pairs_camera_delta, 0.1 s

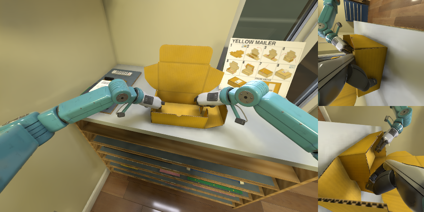R 207 -5 573, 15 20 97, -96 -18 19, 0, tips 14 41 123, 18 53 125, 5 54 125. L -18 -7 604, 11 5 99, -98 -18 11, 4, tips 14 -37 123, 21 -56 124, 4 -55 123. Base. Head 14 43. Camera 1316, 0 -73 -68

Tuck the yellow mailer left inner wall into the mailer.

R: position x=+1 y=+4 z=+5 rotation rx=-0.7 ry=+0.1 rz=+0.0 thumb thumb_x=+5 thumb_y=+25 thumb_z=-12 index index_x=+2 index_y=-16 index_z=-7 middle middle_x=+0 middle_y=-9 middle_z=-4 | L: position x=-1 y=+17 z=+16 rotation rx=-0.5 ry=-0.2 rz=+0.7 grip=-3 thumb thumb_x=+4 thumb_y=-23 thumb_z=-10 index index_x=-1 index_y=+13 index_z=-6 middle middle_x=+0 middle_y=+5 middle_z=-2 | base forward=+0 left=+0 turn_left=+0.0
